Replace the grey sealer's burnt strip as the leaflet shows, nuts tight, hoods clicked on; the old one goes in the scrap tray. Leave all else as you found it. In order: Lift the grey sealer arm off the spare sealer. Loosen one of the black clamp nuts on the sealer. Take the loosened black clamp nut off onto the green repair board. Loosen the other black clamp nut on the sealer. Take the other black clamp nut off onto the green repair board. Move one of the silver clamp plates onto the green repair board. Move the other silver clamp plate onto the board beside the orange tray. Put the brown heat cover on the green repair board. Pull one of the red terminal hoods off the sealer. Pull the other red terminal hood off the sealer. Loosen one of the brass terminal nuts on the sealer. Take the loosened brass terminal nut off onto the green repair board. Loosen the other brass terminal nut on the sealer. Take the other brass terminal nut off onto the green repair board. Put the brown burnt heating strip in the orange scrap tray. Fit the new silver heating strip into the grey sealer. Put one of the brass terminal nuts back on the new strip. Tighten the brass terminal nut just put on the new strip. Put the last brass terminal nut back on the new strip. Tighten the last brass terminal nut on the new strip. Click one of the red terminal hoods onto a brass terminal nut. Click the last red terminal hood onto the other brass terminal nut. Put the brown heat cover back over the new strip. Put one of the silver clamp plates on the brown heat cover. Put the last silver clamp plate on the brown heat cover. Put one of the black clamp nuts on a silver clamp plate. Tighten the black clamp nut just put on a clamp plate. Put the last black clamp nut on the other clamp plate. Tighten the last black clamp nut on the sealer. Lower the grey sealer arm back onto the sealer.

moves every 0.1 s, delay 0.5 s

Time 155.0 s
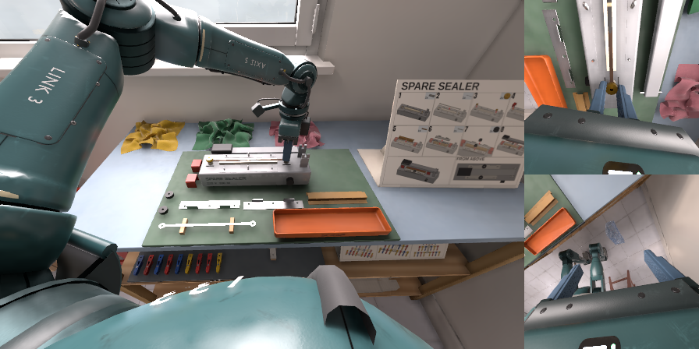C545 R605536280500600501595500469110e630515218 L519588359499600500517500598020e455509328 E518545

L500498500
L498495500500501500500
L492491503500507500500
L484488506500514500500
L470487510500526500500
L458488514500536500500
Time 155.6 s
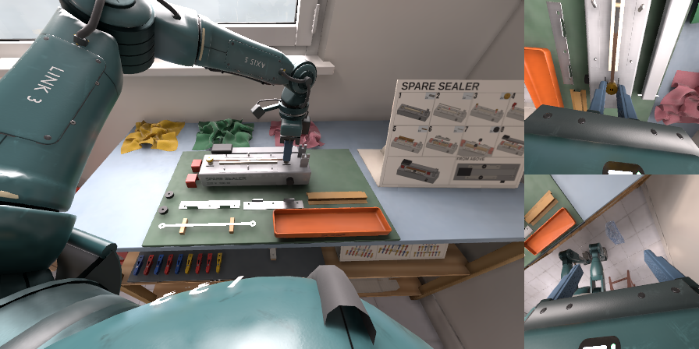C545 R605536280500600501595500469110e630515218 L519588359499600500513500599020e455508327 E518545

L450492517500542501500
L448495518500545501500
L446498519500546501500e460508495
L445500519500546500500e462509494
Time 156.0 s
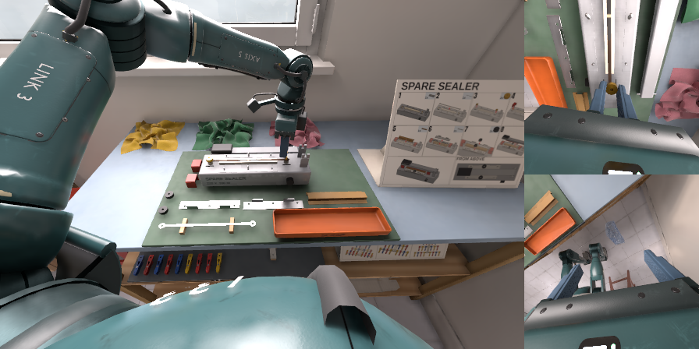C545 R605536280500600501595500469110e630515218 L515584360499600500524500597020e451507327 E518545

L445500519500547500500
L446501519500546501500
L448506518500547501500
L451513517500547501500
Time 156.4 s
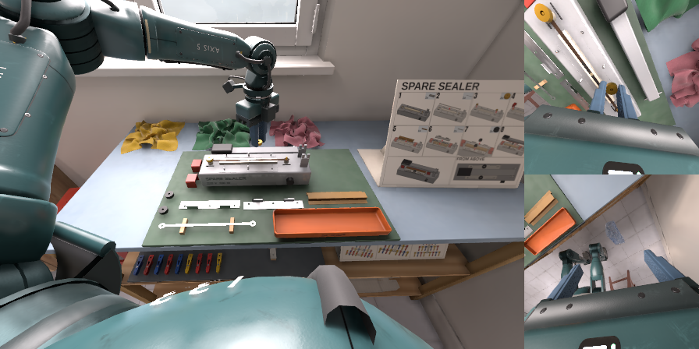C545 R605536280500600501595500469110e630515218 L496581367499600501574500568020e434509327 E518545

L456525516500547501500
L462534514500545500500
L469540511500539500500e491519500
L475541508500532500500
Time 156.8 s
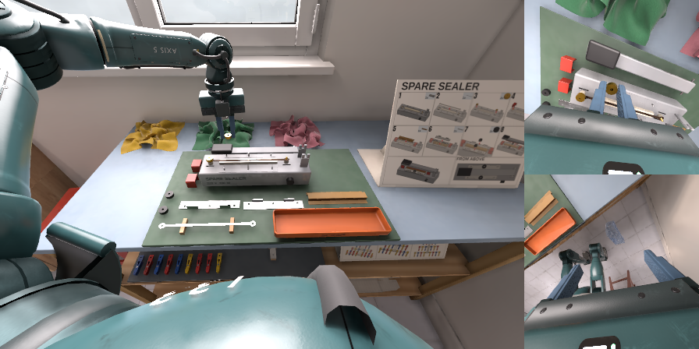C545 R605536280500600501595500469110e630515218 L473581375500600501600500507020e418514324 E518545

L486534505501520500500
L493527503501510500500
L498516501
L500508500
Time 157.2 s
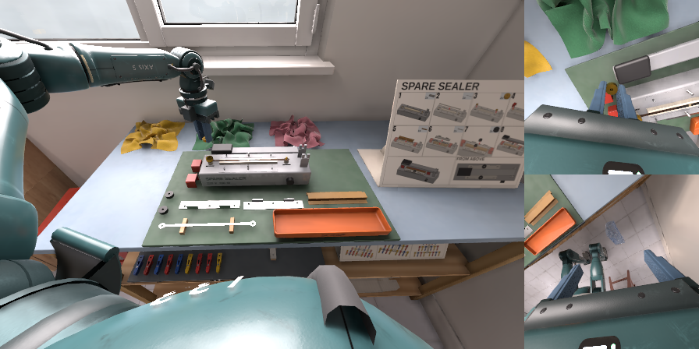C545 R605536280500600501595500469110e630515218 L452592383500600500578500437020e408524322 E518545

hold
hold
hold
L500501500499500500510
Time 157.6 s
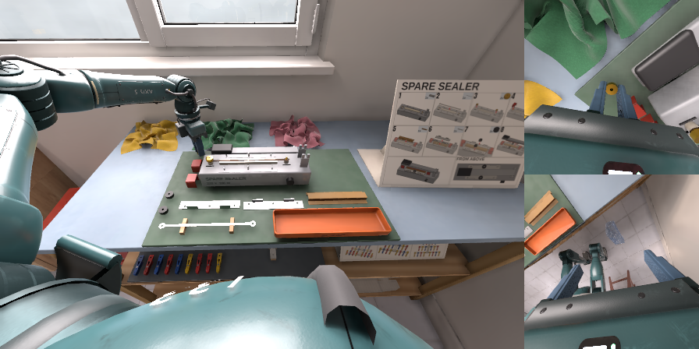C545 R605536280500600501595500469110e630515218 L446605385500600500560500420020e408529323 E518545

L500501500499500500508
hold
hold
L501497500
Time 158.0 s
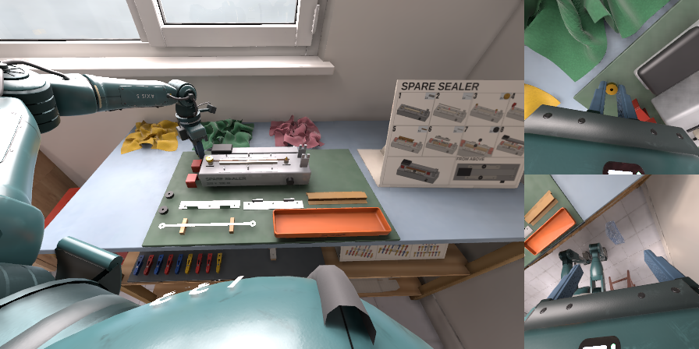C545 R605536280500600501595500469110e630515218 L446607385500600501559500420020e408530323 E518545

L501493500
L501486498501504500500
L502479496501512500500
L504475494500523500500
L506475490499536501500
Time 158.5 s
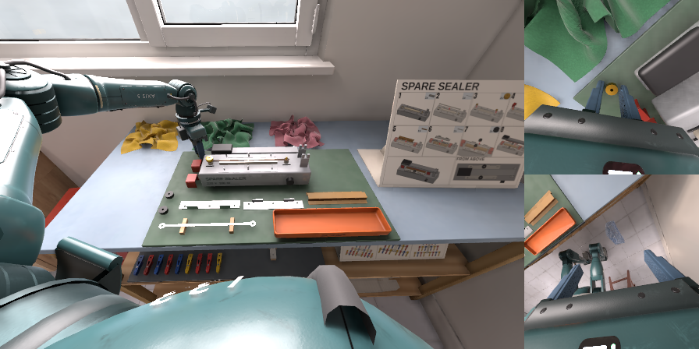C545 R605536280500600501595500469110e630515218 L446607385500600500559500420028e408530323 E518545

L507477488500546501500e495490495
L509478486500551500500e494491494
L509480485499553500500e494493494
L509481485499554500500e495495495
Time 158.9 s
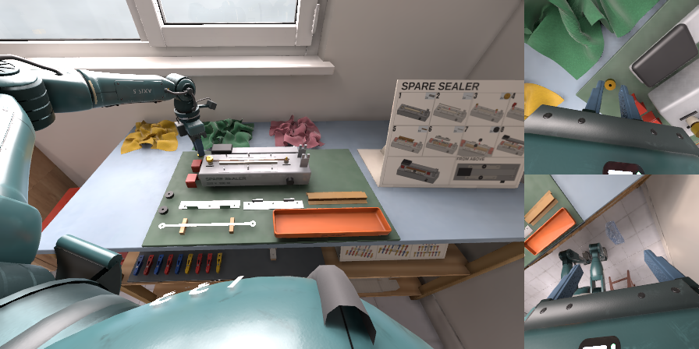C545 R605536280500600501595500469110e630515218 L447602384500600501553501415028e407528322 E518545

L510483484500554500500
L511487482500553500500
L512491481500553501500
L513496479500553500500
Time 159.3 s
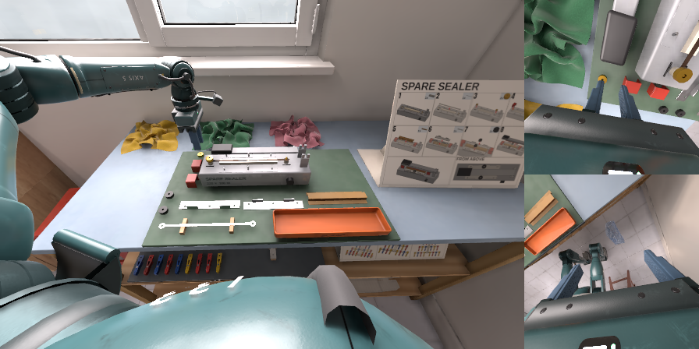C545 R605536280500600501595500469110e630515218 L450592379500600501494501400028e404524319 E518545

L513499478499553500500e496500497
L514501478499553500500e498498498
L514501480500548500500e499499499
L511503483500540500500e498502499
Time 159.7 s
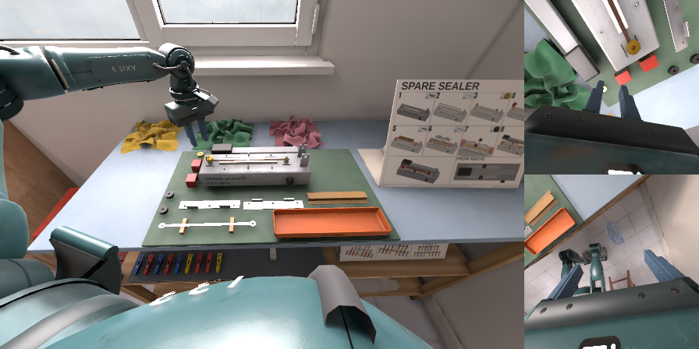C545 R605536280500600501595500469110e630515218 L454584372500600500424500435028e402523317 E518545

L506503488500527500500e500501500
L503503494500514500500
L502502498500505500500
hold
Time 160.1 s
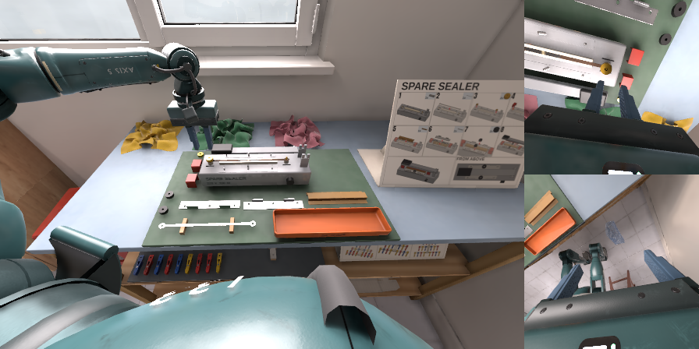C545 R605536280500600501595500469110e630515218 L460583363500600500400500507028e400523316 E518545

L500501500
hold
hold
hold
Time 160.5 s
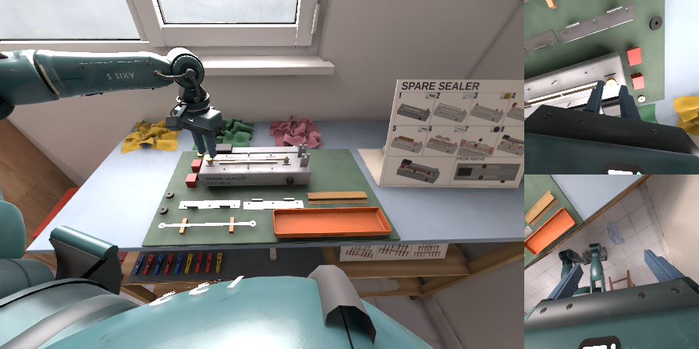C545 R605536280500600501595500469110e630515218 L463584358500600500412500548028e400523316 E518545

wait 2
L500502500
L500505501
L499509501
L499510501
L500508500
L500505500
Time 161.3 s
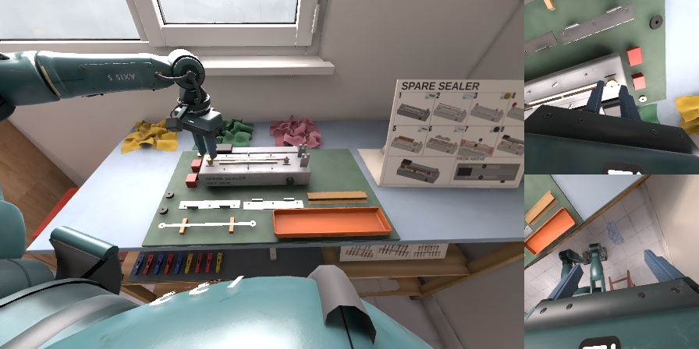C545 R605536280500600501595500469110e630515218 L463585358500600500413500548028e400523316 E518545

hold
hold
L500500500500501500472
hold
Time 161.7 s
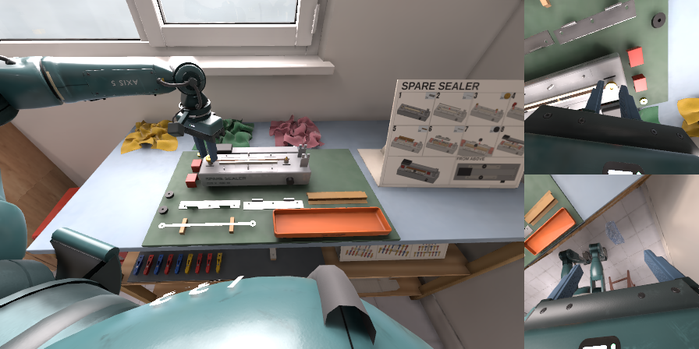C545 R605536280500600501595500469110e630515218 L463588358500600500413500548028e400524316 E518545

hold
hold
hold
hold
